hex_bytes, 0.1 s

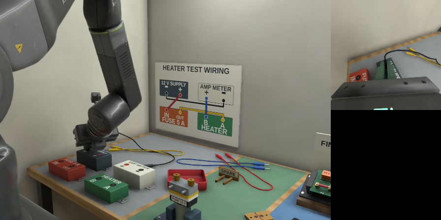R -229 287 887, -41 58 71, 86 0 50, 7. Base. Camera 347, 0 20 98, 100 0 0

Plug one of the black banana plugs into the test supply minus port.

8088047FD80A8177F0C83800800800
